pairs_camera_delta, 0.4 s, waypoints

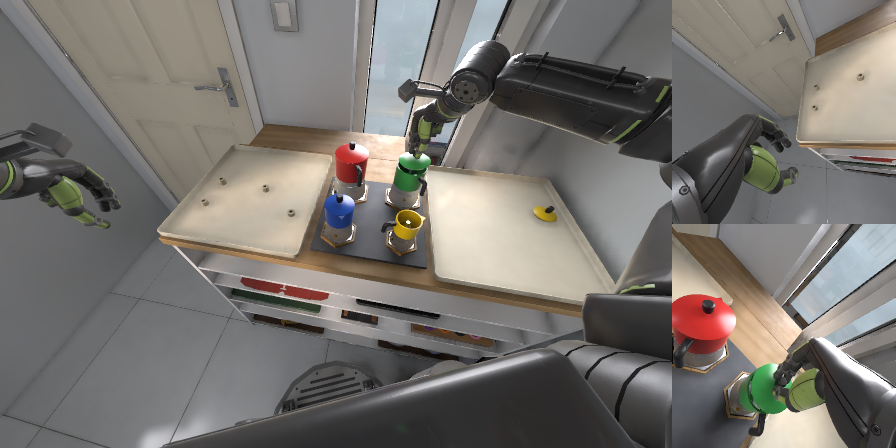R 203 -186 566, 1 65 76, -6 -76 64, 7, tips 15 32 124, 23 54 126, 6 56 125, -10 43 56, -21 42 51. L -413 -20 400, 1 63 78, 36 72 -59, 31, tips 16 -24 124, 23 -69 125, 6 -70 125, -10 -40 66, -21 -39 59. Base. Camera 501, 0 -64 -77

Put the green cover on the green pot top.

R: position x=+0 y=+2 z=+1 rotation rx=+0.7 ry=-1.7 rz=+1.4 grip=-7 thumb thumb_x=+1 thumb_y=+11 thumb_z=-3 index index_x=-2 index_y=-8 index_z=-3 middle middle_x=+0 middle_y=-5 middle_z=-2 ring ring_x=+0 ring_y=-1 ring_z=+0 little little_x=+0 little_y=+0 little_z=+0 | L: position x=+0 y=+0 z=+0 grip=-1 thumb thumb_x=+0 thumb_y=+0 thumb_z=+0 index index_x=+0 index_y=+0 index_z=+0 middle middle_x=+0 middle_y=+0 middle_z=+0 ring ring_x=+0 ring_y=+0 ring_z=+0 little little_x=+0 little_y=+0 little_z=+0 | base forward=+0 left=+0 turn_left=+0.0
